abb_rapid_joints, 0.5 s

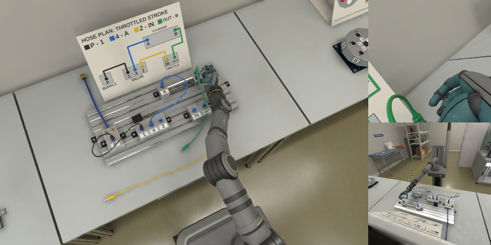R joints -8 76 -44 66 -8 -30 128, 756 -160 948, 86 40 -32, 42 -91 -1, 14, tips 14 21 90, 14 58 91, 5 37 62. Torso joints 584. Camera 191 247 2048, 32 -21 -92, -44 -89 4
MoveAbsJ [-8.2,75.8,-43.7,65.7,-7.8,-30.1,128.4], vmax, fine, tool0;
g_MoveTo 13.7;
Set_thumb [14.3,21.0,90.2];
Set_index [14.1,57.9,91.3];
Set_middle [5.1,36.6,62.2];
Set_torso [583.7];

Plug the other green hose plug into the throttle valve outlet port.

MoveAbsJ [-18.7,58.1,-49.4,104.1,-12.3,-49.3,126.4], vmax, fine, tool0;
g_MoveTo 13.9;
Set_thumb [14.0,20.4,90.4];
Set_index [14.1,57.7,91.3];
Set_middle [5.1,36.1,62.6];
Set_torso [582.2];
